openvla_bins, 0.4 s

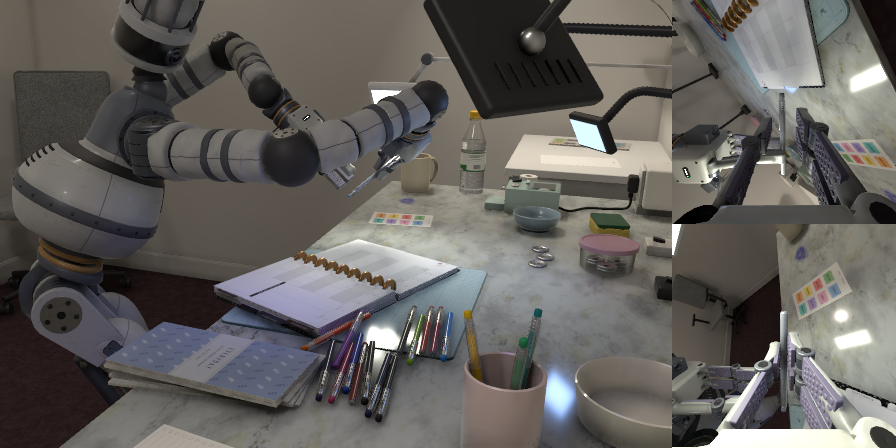R 96 -115 1325, -26 40 88, 69 72 -13, 8. L 14 -103 1312, 68 72 -14, -26 41 87, 30. Camera 432, 0 -96 -29

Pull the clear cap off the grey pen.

128 128 128 128 128 128 1 141 140 124 128 128 128 39
